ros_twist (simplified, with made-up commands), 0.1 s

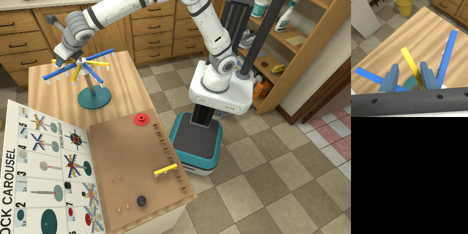R 402 -626 1109, -2 -64 -77, -100 2 0, 39. Base. Camera 892 -51 1605, -60 -10 -80, -28 96 9

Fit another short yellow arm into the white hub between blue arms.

twist: {linear: {x: 0.055, y: 0.052, z: 0.001}, angular: {x: 0.00, y: 0.01, z: 0.55}}
gripper: {position: 0.039}
cmd_vel: {linear: {x: 0.000, y: 0.000}, angular: {z: 0.00}}
